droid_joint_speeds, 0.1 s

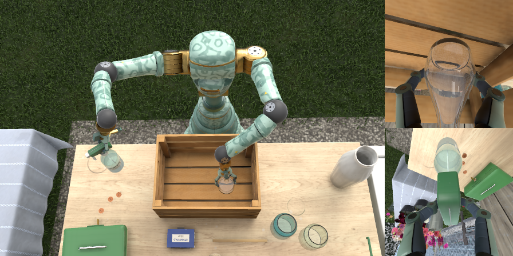R joints 139 67 -117 88 82 -98 -21, 412 -414 1189, 24 -35 -91, 82 58 -1, 18, tips 0 -14 96, 0 15 96. L joints 108 17 -125 90 77 -56 0, 491 47 963, 42 7 -91, -17 99 0, 57, tips 0 36 96, 0 -33 97. Torso joints 420. Camera 877 10 2382, -41 -7 -91, -2 100 -7

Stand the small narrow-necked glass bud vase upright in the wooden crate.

[0.00, 0.00, 0.00, 0.00, 0.00, 0.00, 0.00, 0.96, 0.000, 0.000, 0.000, 0.000, 0.000, 0.000, -0.18, -0.06, -0.05, -0.07, -0.18, 0.08, 0.12, 0.49, 0.000, 0.000, 0.000, 0.000, 0.000, 0.000, 0.000]
